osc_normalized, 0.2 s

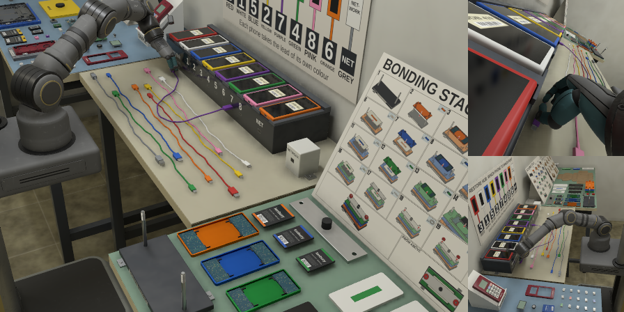R 533 223 13, 33 -5 -94, -13 -99 0, 0, tips 15 29 91, 16 46 92, 5 36 62. Base. Camera -147 -1418 802, 41 74 -54, 88 -47 2

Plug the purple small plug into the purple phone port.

[0.028, 0.000, -0.056, 0.000, -0.006, 0.008, 1.00, 0.000, 0.015, 0.000, 0.001, -0.009, 0.000, 0.000, 0.000, 0.000, 0.000, 0.000, 0.000]
